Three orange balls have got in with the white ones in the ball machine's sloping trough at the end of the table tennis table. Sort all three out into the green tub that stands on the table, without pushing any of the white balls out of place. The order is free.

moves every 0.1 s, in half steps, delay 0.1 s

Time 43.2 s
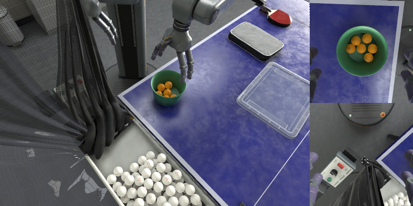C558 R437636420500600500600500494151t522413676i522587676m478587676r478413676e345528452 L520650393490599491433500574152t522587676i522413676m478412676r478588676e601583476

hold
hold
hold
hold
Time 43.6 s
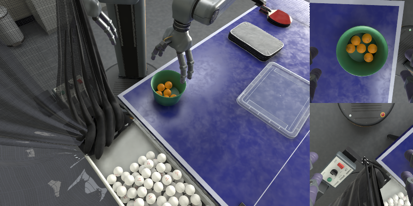C558 R437636420500600500600500494151t522413676i522587676m478587676r478413676e345528452 L520650393490599491433500574152t522588676i522413676m478412676r478587676e601583476

hold
hold
hold
hold
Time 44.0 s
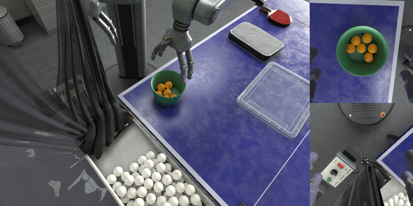C558 R437636420500600500600500494151t522413676i522587676m478587676r478413676e345528452 L520650393490599491433500574152t522588676i522413676m478412676r478587676e601583476

done
